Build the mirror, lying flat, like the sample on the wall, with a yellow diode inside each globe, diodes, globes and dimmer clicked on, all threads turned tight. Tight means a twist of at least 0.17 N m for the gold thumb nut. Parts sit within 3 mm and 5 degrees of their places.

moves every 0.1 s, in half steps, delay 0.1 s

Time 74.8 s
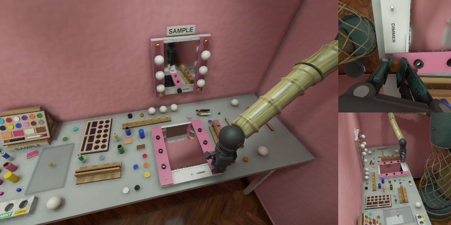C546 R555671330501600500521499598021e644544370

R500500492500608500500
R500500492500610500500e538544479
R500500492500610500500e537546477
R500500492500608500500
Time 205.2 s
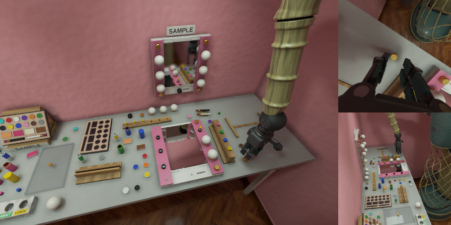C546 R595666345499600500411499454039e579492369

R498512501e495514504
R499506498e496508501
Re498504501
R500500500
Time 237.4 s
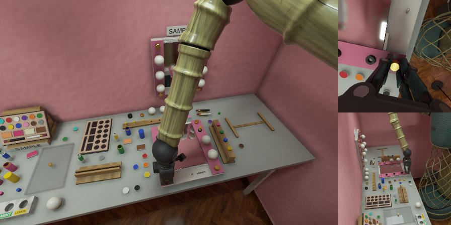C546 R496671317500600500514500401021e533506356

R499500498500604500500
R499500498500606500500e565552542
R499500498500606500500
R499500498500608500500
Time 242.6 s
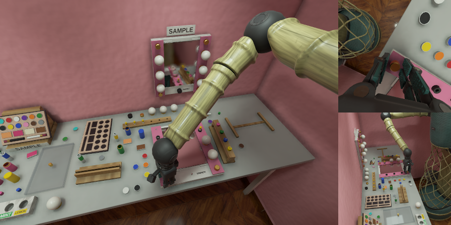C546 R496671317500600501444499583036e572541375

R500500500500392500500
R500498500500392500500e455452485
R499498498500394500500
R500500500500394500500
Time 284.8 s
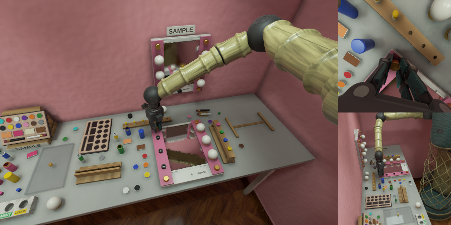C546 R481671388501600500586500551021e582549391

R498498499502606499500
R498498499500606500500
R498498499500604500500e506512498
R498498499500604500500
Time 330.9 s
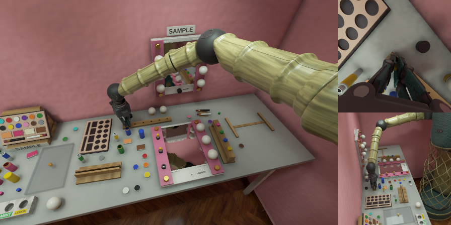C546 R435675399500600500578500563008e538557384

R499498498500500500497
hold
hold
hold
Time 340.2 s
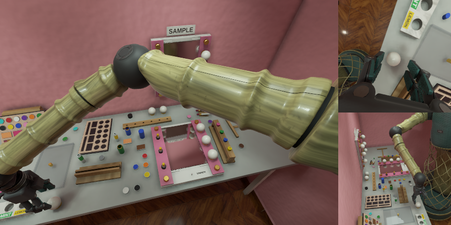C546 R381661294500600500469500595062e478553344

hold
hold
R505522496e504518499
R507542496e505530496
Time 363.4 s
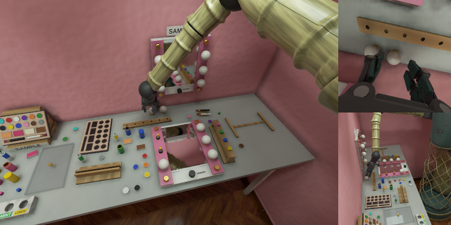C546 R472662420494590544401500487062e549516387

R499500498
hold
hold
R500518508
R500536516
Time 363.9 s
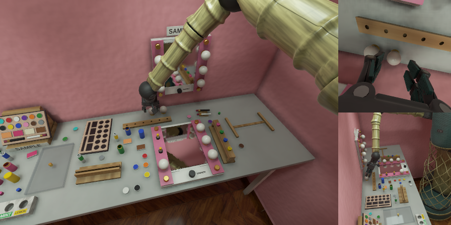C546 R472663420494590544401500488062e549516387

R499540519
R496530516
R497526513
R498522509
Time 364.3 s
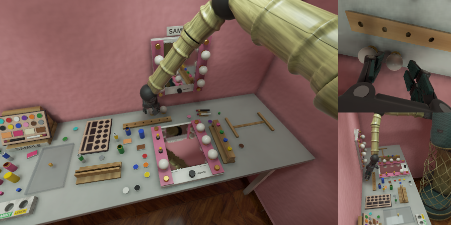C546 R471671424495590544401500488062e545522387

R499514504
hold
hold
R502498499500500500460
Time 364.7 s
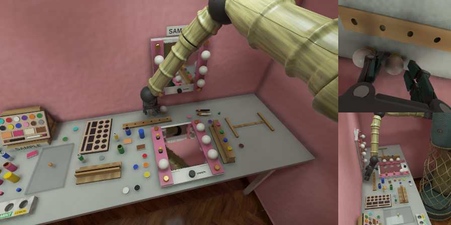C546 R471674425494590544401500488062e544525387

R500498500500500500460
R500498500500500500460
R499500498500500500490
R499500498500500500490
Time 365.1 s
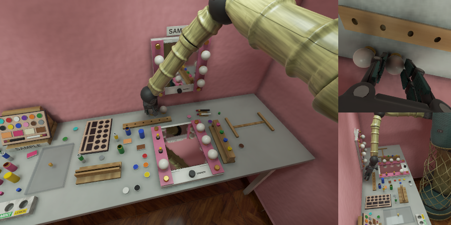C546 R471674425494590544401500488044e544524387

R499500498500500500490
hold
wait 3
R502470485e519480503
R504440470e534456503
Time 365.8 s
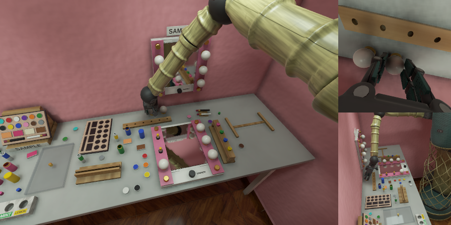C546 R471674425494590544401500488044e544525387

R503418460
R506414453500498500500
R511422447499490498500
R515440442499478498500
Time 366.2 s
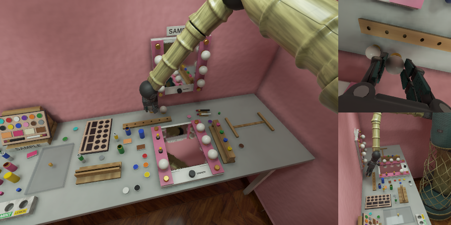C546 R472659417493590544401499487044e551513387

R520462443499458498500e556462501
R520478445500438500500
R523490442498428501500
R524496437498426501500
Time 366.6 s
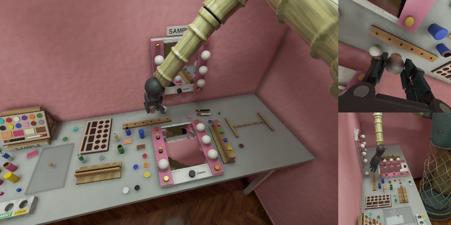C546 R476649405481590540409500458044e563504387

R524498435500424500500e549482499
R526500435500424500500e538480496
R528500436498426501500e521472492
R526500437498426501500e506466490
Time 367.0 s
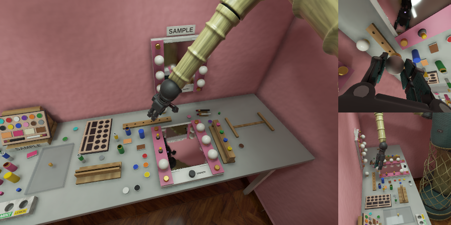C546 R482649391463590524446500416044e573500386

R522502438500426500500
R520506445499432498500
R513512457499448498500
R504518470499464498500
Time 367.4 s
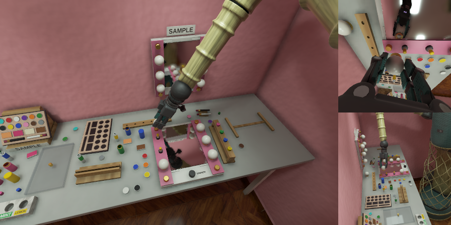C546 R487650378456590502496500400044e572494384

R495524483500482500500
R490524492
R493520496
R495512497
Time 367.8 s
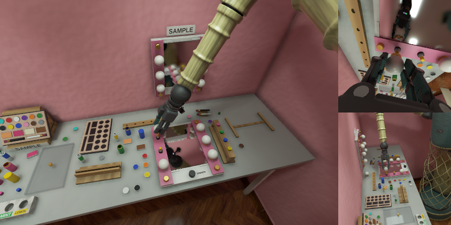C546 R486654374456590494513500401044e568496385

R497506497
R497502497
hold
hold
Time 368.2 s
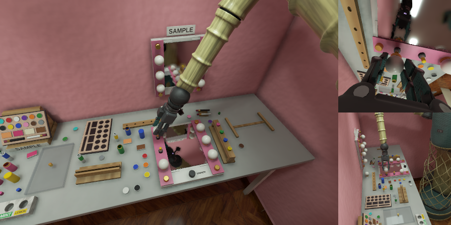C546 R486656374456590494513500401044e567499386

hold
R499504498
R499512498
R499520498
R501524498
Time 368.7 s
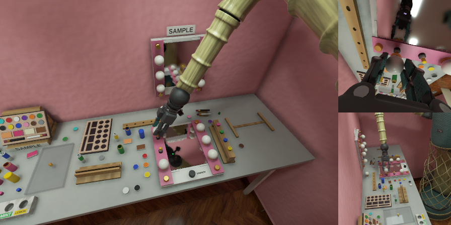C546 R485658373456590494513500401044e567500386

R502524499
R500518500500502500500
R499516498500510500500
R499514496500518500500
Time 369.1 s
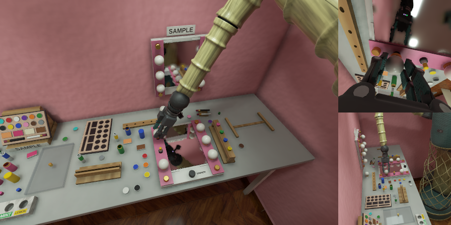C546 R486663373456590495512500401044e567505387

R501514496500522500500e527534509
R501512498500522500500e529534509
R499514498e521530507
R499518498500504500500e505524505
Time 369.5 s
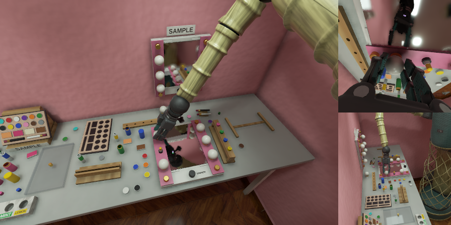C546 R486665373456590501497500400044e572511389

R499524498
R499530498
hold
R499528498
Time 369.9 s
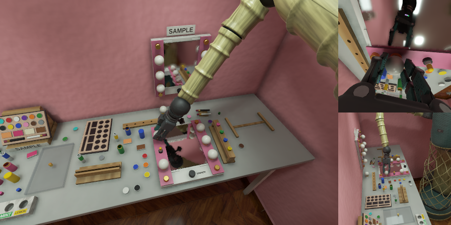C546 R486666373455589503496501400044e575514390

hold
hold
R499510498
R499498498
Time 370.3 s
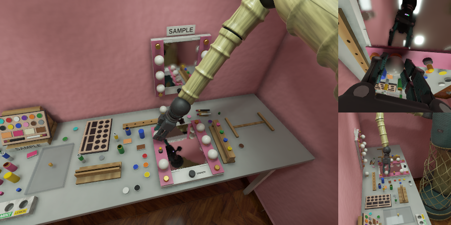C546 R486666373454589503495501400044e576515390

R499496498
hold
hold
R499496498498500501512
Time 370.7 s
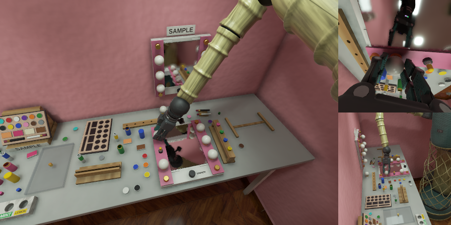C546 R486666373456590503495501400044e573513390

hold
hold
hold
hold
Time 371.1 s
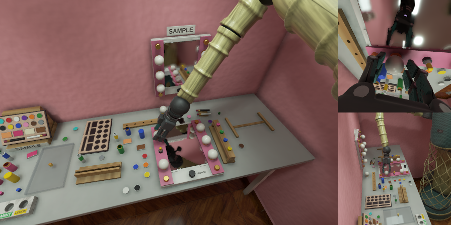C546 R486666373456590502495500400056e574512389

hold
R500470506
R498444515500504500506
R496448524502526499500e519464493
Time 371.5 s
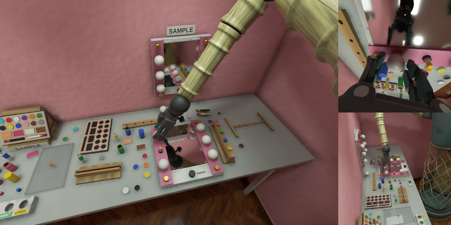C546 R486662374455589502495500400056e573510389

R496468532502548501500
R500486546502562501500
R501496556505568503500
R497498559505568503500e523548508
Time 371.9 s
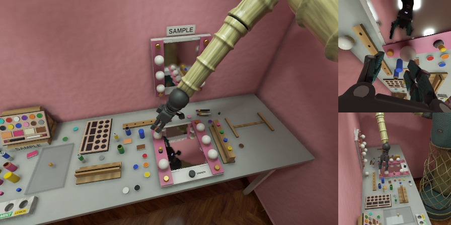C546 R486656383459589519459501409062e580508389

R497498557505568503500e510542508
R497498557505570503500e487534506
R499500558505570503500e474526505
R497500559505568503500e466522503
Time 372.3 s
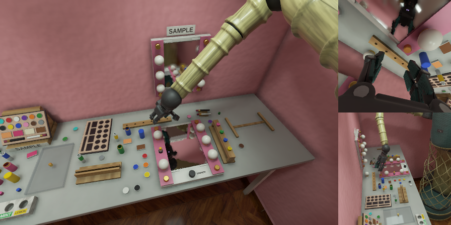C546 R485655395473588540419502441062e582516390

R497500559505568503500e461520502
R497500557505568503500e451520501
R498500554504568501500e446518500
R501506548504562501500e450518499
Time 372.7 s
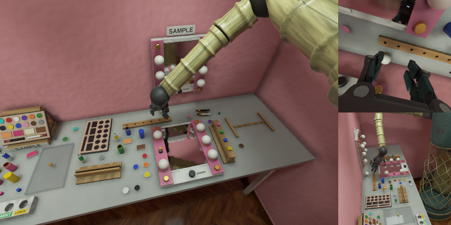C546 R485656408495586551401501489062e574521391

R500510539504554501500e458520499
R501518535504534501500
R503522532502514501500
R503524526
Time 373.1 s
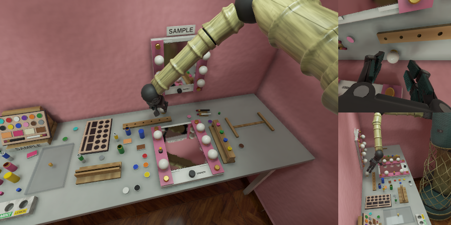C546 R486659417512585552402500522062e565525391

R501520518
R501516512
R502510506
R501504504
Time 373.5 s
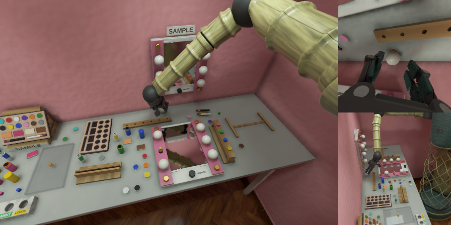C546 R486663421512585552403500522062e564528391

hold
R500500500
R499500498
hold
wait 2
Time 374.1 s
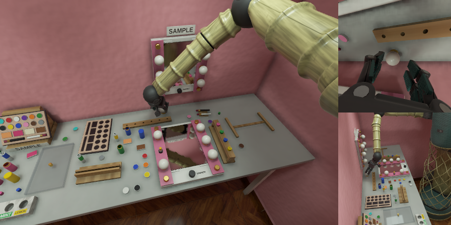C546 R486664422511585552402500522062e563528391

R507516511
R512532522
R512536522
R507528519
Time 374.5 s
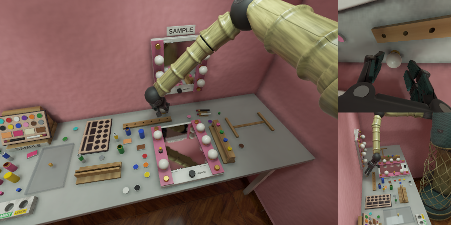C546 R488668425512585552402500522062e563530391

R504524515
R506522513
R502514506
R501504502
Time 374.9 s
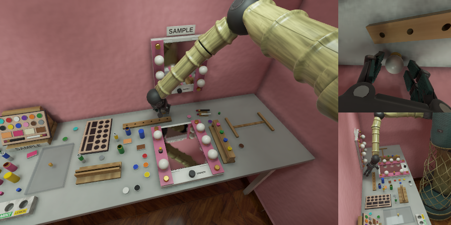C546 R489674428512585552402500522062e561534391

hold
R499498498500500500460
R499498498500500500460
R500498500500500500460
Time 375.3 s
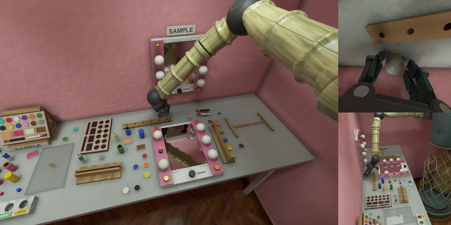C546 R489674428511585552402500522050e561534391

R500500500500500500460
R500500500500500500490
R499500498500500500490
R499500498500500500490
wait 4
R497478480e511490501
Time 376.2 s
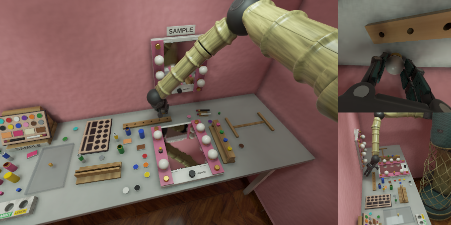C546 R489674428511585552402500522044e561534391

R491454461e517478502
R488436447
R486432440
R485430438
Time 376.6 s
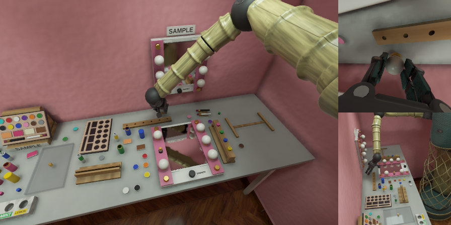C546 R488666421511585552402499522044e564530391

R486434433499502498500
R488446425499510498500
R488460412499522498500e472488495
R490476401499532498500
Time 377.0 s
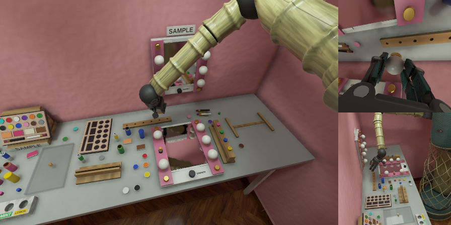C546 R485652407512585551403499525044e565521390

R494490394499540498500
R493498392499542498500
R493500392500542500500
R495502391500544500500e445522490
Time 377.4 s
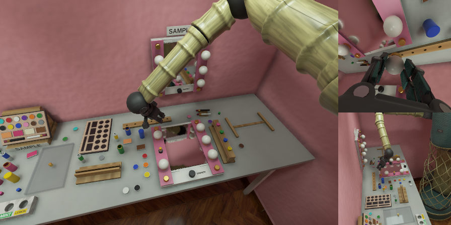C546 R483649385526585546413500549044e554522389

R495500391499544498500e450526491
R496502393499542498500
R495504400499540498500
R504516422499532498500
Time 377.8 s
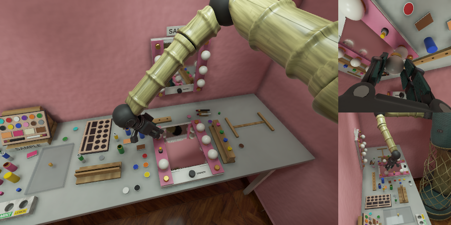C546 R482649362539585537432499574044e543526387

R510524452498522501500
R513528480498512501500
R514526496
R509518502
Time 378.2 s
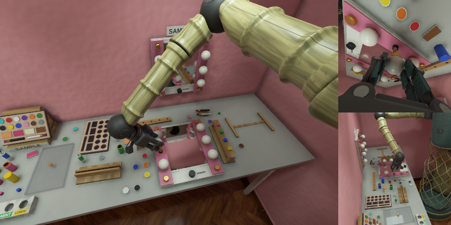C546 R484653351545585529446500584044e538531385

R504512501
R502506499
R502502499
hold
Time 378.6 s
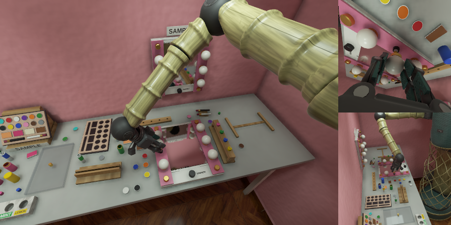C546 R485656351545585529446500584044e538532386

hold
hold
R504504499
R510512499
